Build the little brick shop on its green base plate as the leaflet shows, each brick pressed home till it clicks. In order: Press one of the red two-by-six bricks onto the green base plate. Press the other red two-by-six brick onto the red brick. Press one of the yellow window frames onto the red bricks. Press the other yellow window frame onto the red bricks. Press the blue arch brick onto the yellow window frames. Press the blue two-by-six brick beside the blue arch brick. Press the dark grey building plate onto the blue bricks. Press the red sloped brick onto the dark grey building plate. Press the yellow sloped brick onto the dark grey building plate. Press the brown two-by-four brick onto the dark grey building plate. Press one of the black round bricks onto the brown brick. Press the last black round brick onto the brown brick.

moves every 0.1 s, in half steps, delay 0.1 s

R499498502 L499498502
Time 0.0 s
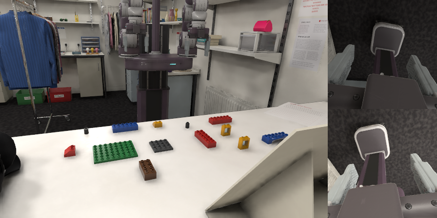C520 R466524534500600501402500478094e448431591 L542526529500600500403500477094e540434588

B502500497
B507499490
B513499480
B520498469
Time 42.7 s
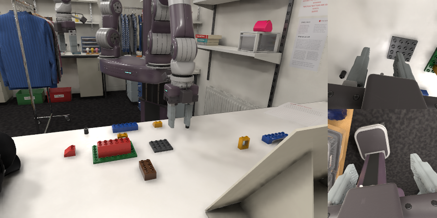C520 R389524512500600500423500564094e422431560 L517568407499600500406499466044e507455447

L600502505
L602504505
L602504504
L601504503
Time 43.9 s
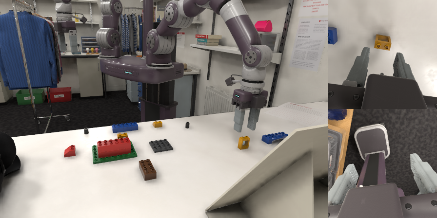C520 R389524512500600500423500564094e422431560 L569571409500600500406500466044e537467449

hold
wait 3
L497498501
hold
L497498501
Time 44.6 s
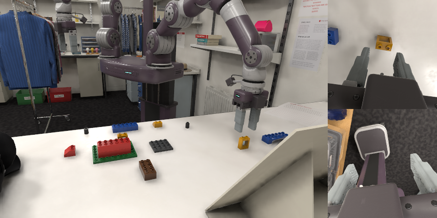C520 R389524512500600500423500564094e422431560 L569571409500600500406500466044e537467449

hold
hold
L500514496
L502530490500498500500
L500536494
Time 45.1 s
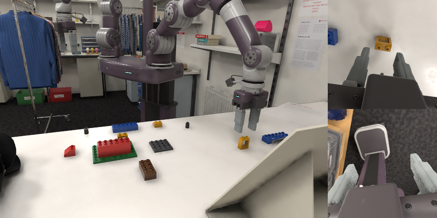C520 R389524512500600500423500564094e422431560 L569573408500600500406500466044e538468449

L501532498
L499524502
L498516504
hold
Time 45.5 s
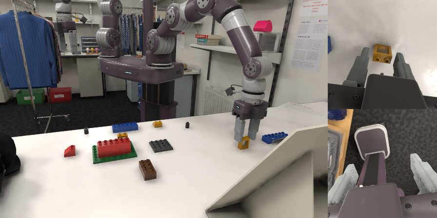C520 R389524512500600500423500564094e422431560 L569580407500600500406500465044e539473446

L499500502
hold
L499500502500500500476
hold
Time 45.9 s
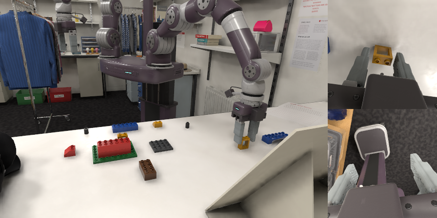C520 R389524512500600500423500564094e422431560 L569581407500600500406500465044e539474446

hold
hold
L497496501
hold
hold
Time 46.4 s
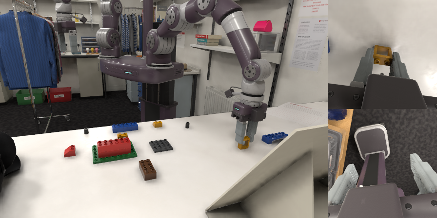C520 R389524512500600500423500564094e422431560 L569581407500600500406500465031e539474446

L499498502
hold
L493490501
L480474500
L459464500
L435464499
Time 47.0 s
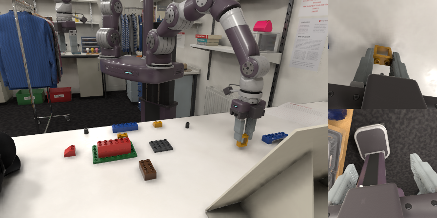C520 R389524512500600501423500564094e422431560 L566578407500600500406500465031e538472446

L414470499
L398474496
L389478495
L387482496
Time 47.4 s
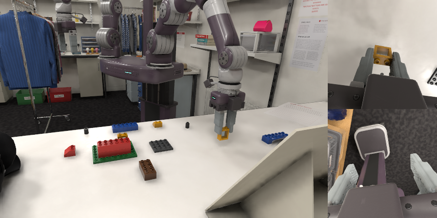C520 R389524512500600501423500564094e422431560 L547572406501600500406501465031e527463446

L385484496
L384486497
L387488496
L387488496
